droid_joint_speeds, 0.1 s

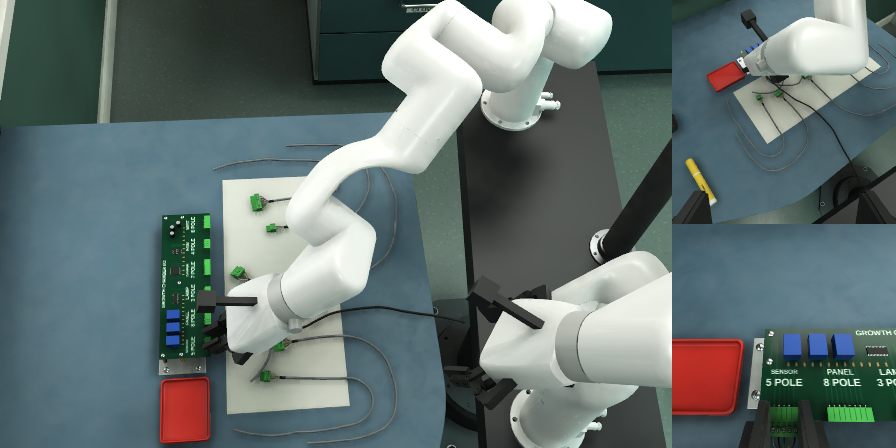R joints 58 55 -8 63 -41 38 76, 597 254 61, 68 9 -72, 11 -99 -2, 18. L joints -27 -77 -11 149 23 86 -58, 259 358 318, 57 -31 -76, -49 -87 -2, 89. Camera 467 739 1249, -3 -50 -86, -100 -2 5

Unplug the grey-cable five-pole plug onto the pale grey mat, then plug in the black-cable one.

[-0.03, -0.03, 0.01, 0.00, 0.02, 0.01, -0.05, 0.61, 0.00, 0.00, 0.00, 0.00, 0.00, 0.00, 0.00, 0.00]
